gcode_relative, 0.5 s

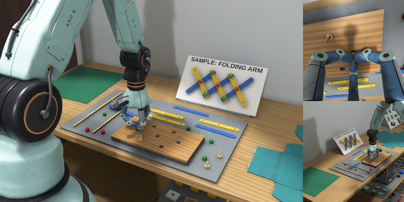R 406 9 45, -1 0 -100, 65 76 0, 1, tips 0 -8 132, 8 4 132, -7 4 132. Base. Camera -335 -472 618, 76 44 -47, 49 -87 -1

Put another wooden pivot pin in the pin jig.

G91 G1 X1.0 Y-0.8 Z-10.0 A0.5 B-0.1 C0.0 S0.0
